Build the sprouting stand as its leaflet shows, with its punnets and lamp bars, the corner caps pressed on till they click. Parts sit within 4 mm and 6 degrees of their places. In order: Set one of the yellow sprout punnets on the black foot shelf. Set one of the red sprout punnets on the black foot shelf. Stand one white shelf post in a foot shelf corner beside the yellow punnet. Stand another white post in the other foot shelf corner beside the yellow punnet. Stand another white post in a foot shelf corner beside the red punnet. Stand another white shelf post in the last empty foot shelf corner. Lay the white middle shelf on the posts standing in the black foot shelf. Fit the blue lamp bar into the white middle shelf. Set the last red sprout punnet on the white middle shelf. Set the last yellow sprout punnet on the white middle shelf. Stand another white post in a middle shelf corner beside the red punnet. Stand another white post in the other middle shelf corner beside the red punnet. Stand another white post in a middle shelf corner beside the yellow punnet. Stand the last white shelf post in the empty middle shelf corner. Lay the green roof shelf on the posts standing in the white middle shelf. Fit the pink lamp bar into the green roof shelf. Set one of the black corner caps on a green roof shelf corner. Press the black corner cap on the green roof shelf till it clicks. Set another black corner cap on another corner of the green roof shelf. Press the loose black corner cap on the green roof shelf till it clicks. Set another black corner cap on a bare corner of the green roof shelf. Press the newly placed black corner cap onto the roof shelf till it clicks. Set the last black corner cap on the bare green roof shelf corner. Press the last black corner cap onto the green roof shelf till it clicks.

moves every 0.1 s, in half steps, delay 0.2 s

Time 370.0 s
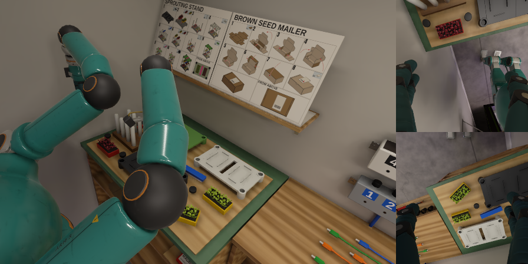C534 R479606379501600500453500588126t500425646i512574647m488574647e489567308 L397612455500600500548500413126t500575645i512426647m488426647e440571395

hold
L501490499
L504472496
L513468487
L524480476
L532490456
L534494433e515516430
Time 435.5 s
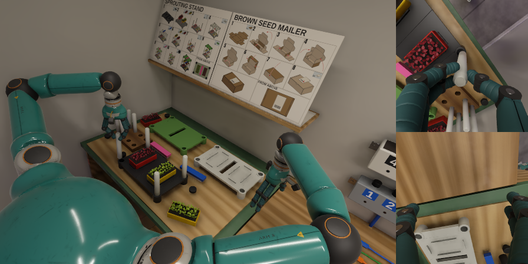C534 R575659391500600500420500440126t500425646i512574647m488574647e574603316 L427645448500600500400500490009t500514645i512489646m488487646e355599438

L501506499501500496500
L503512497503500491500
L503518497
L501522499
L500526500
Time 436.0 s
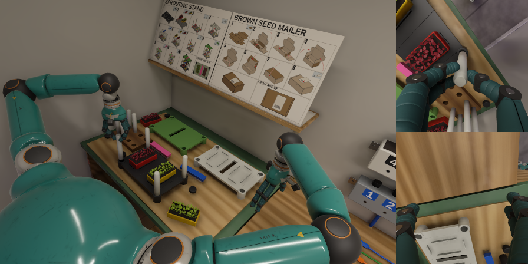C534 R575659391500600500420500440126t500425646i512574647m488574647e574603316 L428648448504600501401504490009t500514645i512488646m488487646e353599436

L499524501
L500524500
L500522500
L500514500
hold
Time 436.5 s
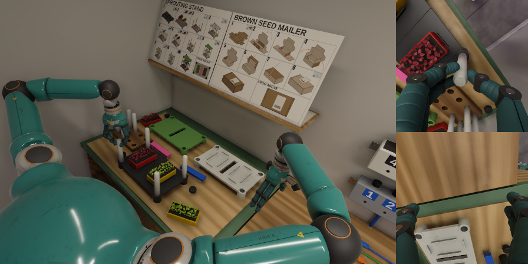C534 R575659391500600500420500440126t500425646i512574647m488574647e574603316 L428654448504600501401504490009t500514645i512488646m488487646e352600437

Lt500489496i500510496m500509497
Lt500487495i500512495m500511496
Lt500490496i500509496m500509497
Lt500496499i500503499m500503499
L500502500t500501500i500499500m500499500
L500500500t500502500i500498500m500498500
Lt500503500i500496500m500497500
L500500500t500504500i500495500m500496500
L500494500t500509500i500488500m500490500
L500476500t500507500i500491500m500492500
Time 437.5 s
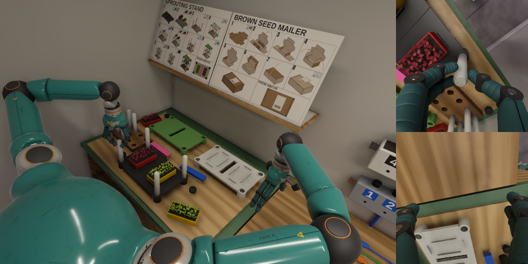C534 R575659391500600500420500440126t500425646i512574647m488574647e574603316 L428654448504600501401504490016t500518645i512485646m488484646e352600437

L501454501500502500500t500504500i500495500m500496500
L510440507501508501500t500509500i500491500m500491500
L523432514501516501500t500516500i500484500m500484500e534484516
L537424522500526503500t500517500i500482500m500482500e551482525
L544418529500534503500
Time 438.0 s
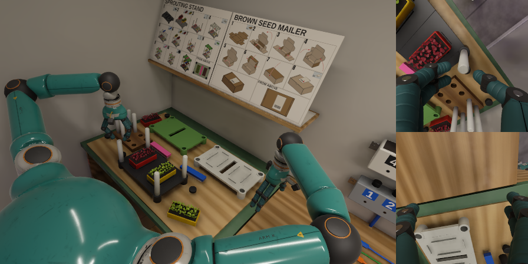C534 R575659391500600500420500440126t500425646i512574647m488574647e574603316 L430642449504600501400504497041t500530645i512471647m488471646e356598438

L549418530500536503500t500506500m500493500
L549416530501536501500
L549418530501536501500e574464513
L549418530500536503500e572448500
L547418529500536503500e571438491
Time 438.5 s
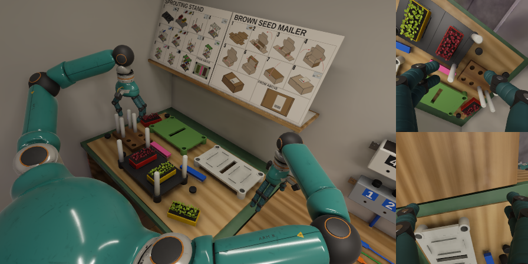C534 R575659391500600500420500440126t500425646i512574647m488574647e574603316 L442620457502600500404502529066t500542645i512459646m488459646e375592445

L547418529500536503500e573434482
L549418530501536501500e575428472
L547422529501536501500e577424461
L537436522501528501500e564436459
L524456515501520501500e549456467
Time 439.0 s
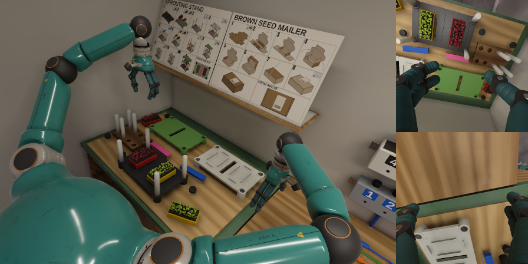C534 R575659391500600500420500440126t500425646i512574647m488574647e574603316 L455598466500600499420500559066t500542645i512459646m488459646e396573439

L513476510e525478480
hold
hold
hold
B500502501
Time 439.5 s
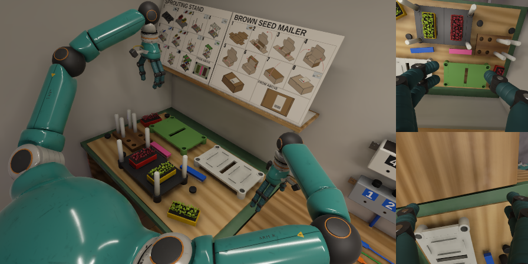C534 R575659391500600500420500440126t500425646i512574647m488574647e574603316 L458591468499600500425500566066t500542645i512459646m488459646e403567434

L500500500 B502507506
B504514512
B505522518
B506528523
B507531526
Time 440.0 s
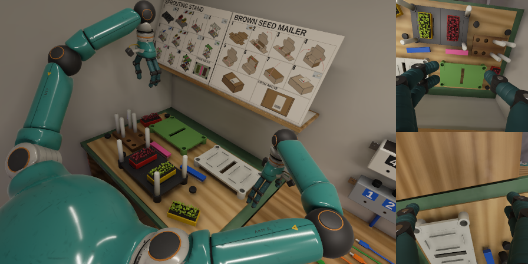C534 R569659399500600500422500438126t500425646i512574647m488574647e570603325 L450591472499600500423499564066t500542645i512459646m488459646e395567437

B508532528
B508532528
B507531526
B506527522
B505521518
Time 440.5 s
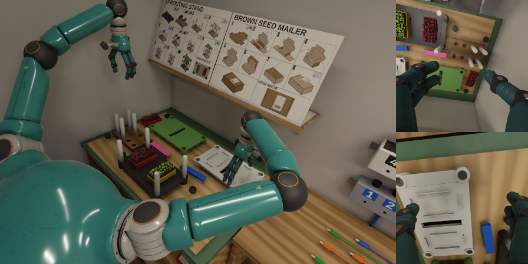C534 R548659425500600500429500430126t500425646i512574647m488574647e557603351 L422592486499600500417500556066t500542645i512459646m488459646e371567445

B503514512
B501506506
hold
hold
hold
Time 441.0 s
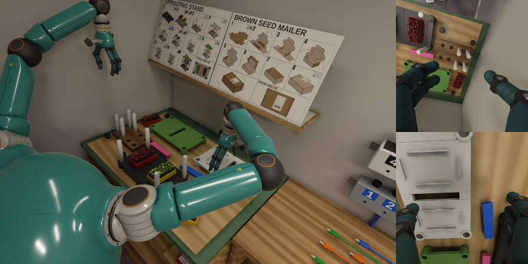C534 R539659434500600500431500427126t500425646i512574647m488574647e551603361 L411591490500600500415500552066t500542645i512459646m488459646e361567448

hold
hold
hold
hold
R510518484
R518536467
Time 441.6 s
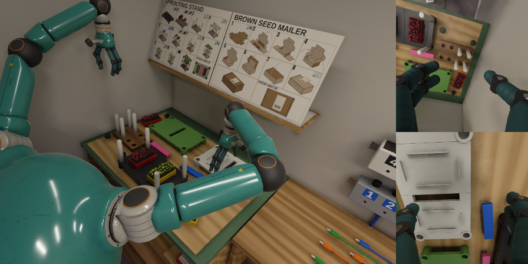C534 R539659434500600500431500427126t500425646i512574647m488574647e551603361 L411591490499600500415500552066t500542645i512459646m488459646e362567447

R526554450
R530562443500498500500
R529556447
R519540463
R508520480
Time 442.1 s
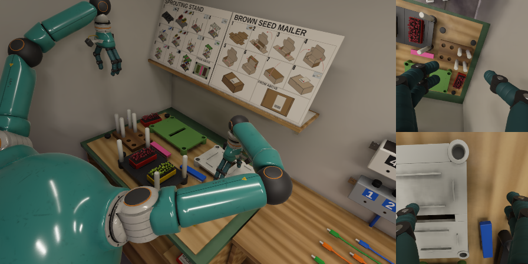C534 R545671423500600500432500427126t500425646i512574647m488574647e554606349 L411591490499600500415500552066t500542645i512459646m488459646e362567447

R503506494
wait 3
Rt500495498i500505498m500505498
Rt500486491i500515492m500515492
Rt500478485i500523486m500523486
Rt500478482i500524484m500524484
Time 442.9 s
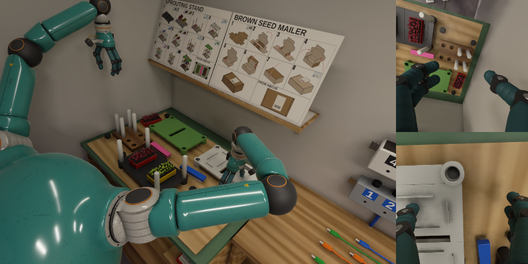C534 R547675420500600500432500427126t500423645i512576646m488576646e554607346 L411591490499600500415500552066t500542645i512459646m488459646e362567447

Rt500484487
Rt500492492
Ri500504497m500504497
hold
R500500503
